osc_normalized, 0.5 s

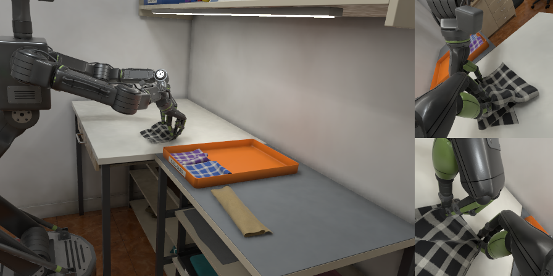R 613 -57 834, 1 -2 -100, 97 24 0, 0, tips 14 35 125, 24 49 125, 3 48 125, -10 41 57, -21 41 52. L 592 38 865, 0 -1 -100, 0 100 -1, 0, tips 15 -37 125, 22 -50 126, 4 -48 126, -10 -43 56, -22 -42 51. Base. Camera 68 -1512 1318, 42 86 -30, 91 -42 7

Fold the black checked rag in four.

[-0.042, -0.289, 0.163, 0.004, -0.003, -0.021, 1.00, 0.000, 0.000, 0.000, 0.000, 0.000, 0.000, 0.000, 0.000, 0.000, -0.006, 0.015, -0.012, -0.002, 0.006, -0.006, 0.024, -0.212, 0.014, 0.000, 0.000, 0.000, 0.99, 0.000, 0.000, 0.000, 0.000, 0.000, 0.000, 0.000, 0.000, 0.000, 0.000, 0.000, 0.000, 0.000, 0.000, 0.000, 0.000, 0.000, 0.000]
